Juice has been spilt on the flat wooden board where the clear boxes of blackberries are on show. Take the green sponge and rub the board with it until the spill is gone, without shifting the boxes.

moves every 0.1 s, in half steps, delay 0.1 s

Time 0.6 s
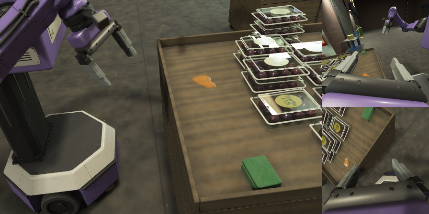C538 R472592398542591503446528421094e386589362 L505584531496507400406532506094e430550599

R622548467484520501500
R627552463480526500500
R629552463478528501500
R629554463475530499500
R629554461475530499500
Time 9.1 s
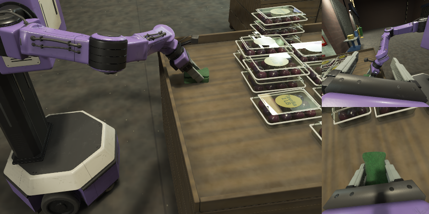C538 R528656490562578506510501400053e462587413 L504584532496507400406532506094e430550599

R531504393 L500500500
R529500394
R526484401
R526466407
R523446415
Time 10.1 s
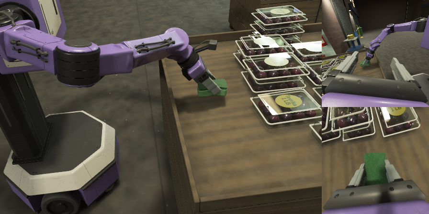C538 R538644453561579506509500400053e450580389 L505584531496507400406532506094e430550599

hold
hold
R500500500
R502500498
R504498481500506500500
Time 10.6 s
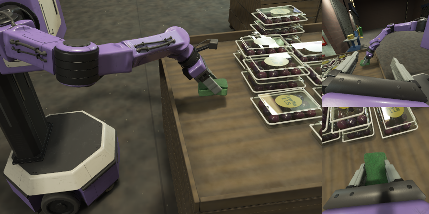C538 R538644452561579506509500400053e449580388 L505584532496507400406532506094e430550599

R509496457500512500500
R518494421500526500500e483502479
R524492389500538498500e481502475
R529490365498554498500e483500479
R529488353498564498500
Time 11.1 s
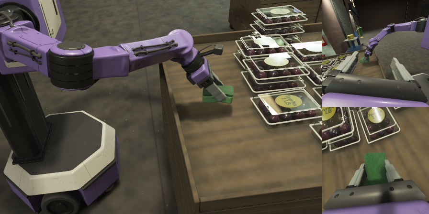C538 R541643438562579496493500400053e447580386 L505584531496507400406532507094e430550599

R529488347498572498500
R527488345500576498500
R526488350500578498500
R525490356498576498500
R521498367498568498500
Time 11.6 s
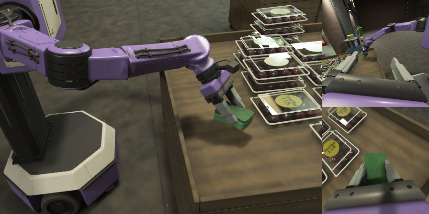C538 R547640405552578464443500418053e446579385 L505584531496507400406532506094e430550599

R519506376498560498500
R518516388498550498500
R518524398498544498500
R516536411498534498500
R514546421500524498500
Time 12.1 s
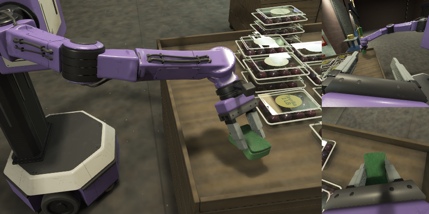C538 R551643380533577446415500447053e452581392 L505584531496507400406532506094e430550599

R511554436500514498500
R510556451
R508546468
R507534482
hold
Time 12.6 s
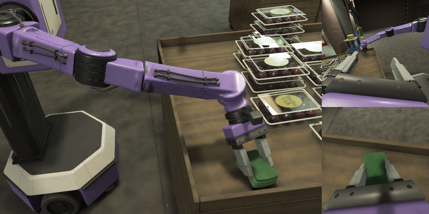C538 R553653368529577443411500455053e456588399 L505584531496507400406532506094e430550599

hold
R500502500
hold
hold
R500500500500500500540
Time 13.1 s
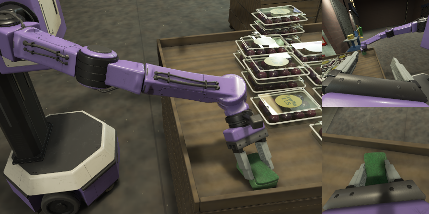C538 R553655368529577443411500455053e456590400 L505584531496507400406532506094e430550599

R500500500500500500540
R500500500500500500529
hold
R500496500
R497482505
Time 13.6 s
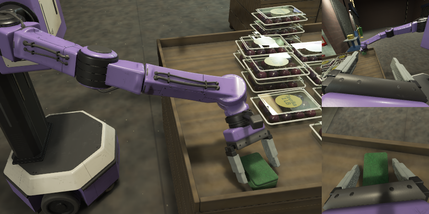C538 R553655368529577443411500455094e456590400 L505584531496507400406532506094e430550599

R494462509
R490434520
R484412530
R478398541
R473394548e479444466
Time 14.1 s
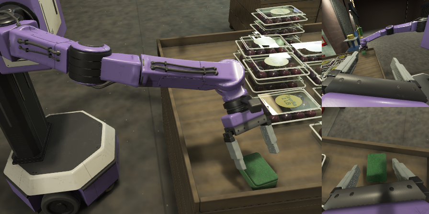C538 R551643371530576443411501454094e454584395 L505584531495507400406532507094e430550599

R472400553e480452473
R472410553
R476432544
R482454530
R491476516
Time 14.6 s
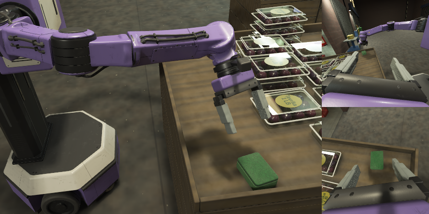C538 R546624382530576443411501454094e450573389 L505584531495507400406532507094e430550599

hold
hold
hold
hold
hold
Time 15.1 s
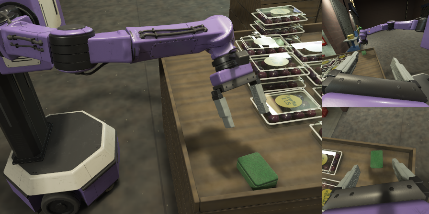C538 R545622383529577443411500455094e449572389 L505584531496507400406532507094e430550599

hold
hold
hold
hold
hold
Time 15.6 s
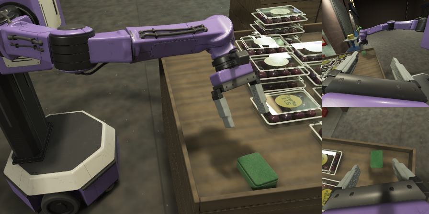C538 R545622383529577443411500455094e449572389 L505584531496507400406532506094e430550599

hold
hold
hold
hold
hold
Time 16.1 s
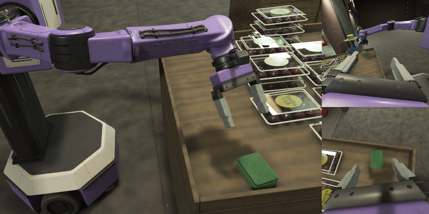C538 R545622383529577443411500455094e449572389 L505584531496507400406532506094e430550599

done
